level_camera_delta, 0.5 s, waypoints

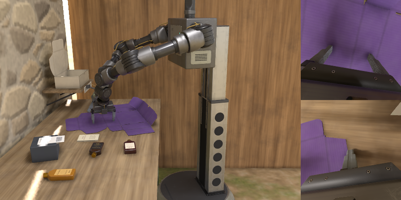R -416 601 1843, -54 83 -16, -29 0 96, 0. L -292 600 1648, -10 94 33, 95 0 30, 110. Base. Camera 617, -1 28 96, 100 2 0

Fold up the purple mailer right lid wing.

R503472486499499499501 L500509500500500500501 B500500500
